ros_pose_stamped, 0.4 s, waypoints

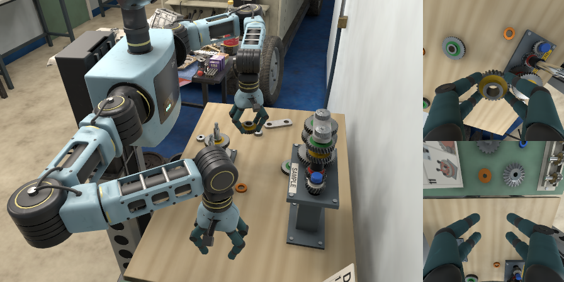R 320 -385 167, 0 0 -100, -100 5 0, 43, tips 19 -30 131, 19 29 131, -19 30 131, -19 -30 131. L 329 77 170, 1 0 -100, -93 -37 -1, 33, tips 19 24 129, 19 -26 131, -19 -26 131, -19 25 131. Base. Camera 430 -876 828, -18 78 -60, 98 19 -5
right_pose: {position: {x: 0.3196, y: -0.3846, z: 0.1674}, orientation: {x: -0.690, y: 0.723, z: 0.001, w: 0.002}}
right_gripper: {position: 0.0431}
right_thumb: {thumb_x: 0.0186, thumb_y: -0.0298, thumb_z: 0.1311}
right_index: {index_x: 0.0186, index_y: 0.0295, index_z: 0.1308}
right_middle: {middle_x: -0.0186, middle_y: 0.0298, middle_z: 0.1306}
right_ring: {ring_x: -0.0186, ring_y: -0.0304, ring_z: 0.1307}
left_pose: {position: {x: 0.3294, y: 0.0774, z: 0.1699}, orientation: {x: -0.828, y: 0.560, z: -0.003, w: 0.003}}
left_gripper: {position: 0.0334}
left_thumb: {thumb_x: 0.0190, thumb_y: 0.0238, thumb_z: 0.1295}
left_index: {index_x: 0.0186, index_y: -0.0258, index_z: 0.1306}
left_middle: {middle_x: -0.0186, middle_y: -0.0265, middle_z: 0.1305}
left_ring: {ring_x: -0.0186, ring_y: 0.0254, ring_z: 0.1305}
base: {forward: 0.0000, left: 0.0000, turn_left: 0.000}

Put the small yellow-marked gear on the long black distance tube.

right_pose: {position: {x: 0.3195, y: -0.3846, z: 0.1676}, orientation: {x: -0.690, y: 0.723, z: 0.000, w: 0.003}}
right_thumb: {thumb_x: 0.0186, thumb_y: -0.0300, thumb_z: 0.1311}
right_index: {index_x: 0.0186, index_y: 0.0298, index_z: 0.1309}
right_middle: {middle_x: -0.0186, middle_y: 0.0296, middle_z: 0.1307}
right_ring: {ring_x: -0.0186, ring_y: -0.0309, ring_z: 0.1312}
left_pose: {position: {x: 0.2274, y: 0.0163, z: 0.2053}, orientation: {x: -0.695, y: 0.719, z: -0.002, w: -0.001}}
left_gripper: {position: 0.0183}
left_thumb: {thumb_x: 0.0181, thumb_y: -0.0042, thumb_z: 0.1174}
left_index: {index_x: 0.0186, index_y: 0.0175, index_z: 0.1061}
left_middle: {middle_x: -0.0186, middle_y: 0.0173, middle_z: 0.1060}
left_ring: {ring_x: -0.0186, ring_y: -0.0178, ring_z: 0.1054}
